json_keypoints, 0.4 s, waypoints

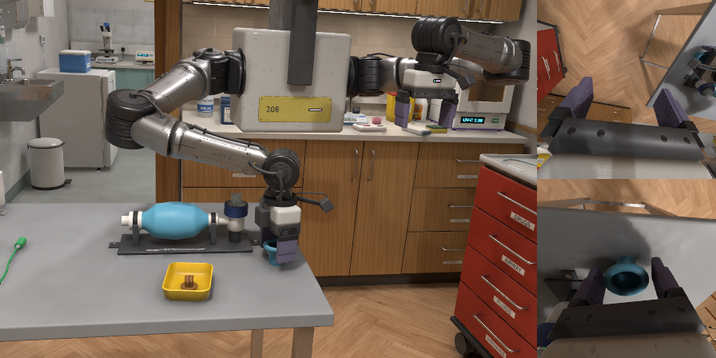R 488 -151 32, 0 0 -100, 99 16 0, 71. L 479 155 301, 0 0 -100, 0 -100 0, 94. Base. Camera 1420 -442 474, -92 26 -29, 26 97 6
{"right": {"points": [488.2, -151.6, 152.5, 443.4, -158.5, 32.4, 533.0, -144.3, 32.5]}, "left": {"points": [478.6, 155.0, 421.1, 478.6, 97.9, 301.1, 478.5, 211.9, 301.1]}, "base": [0.0, 0.0, 0.000]}

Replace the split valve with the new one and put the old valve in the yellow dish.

{"right": {"points": [488.1, -151.6, 151.6, 467.8, -154.6, 31.6, 508.4, -148.2, 31.6]}, "base": [0.0, -0.1, 0.000]}
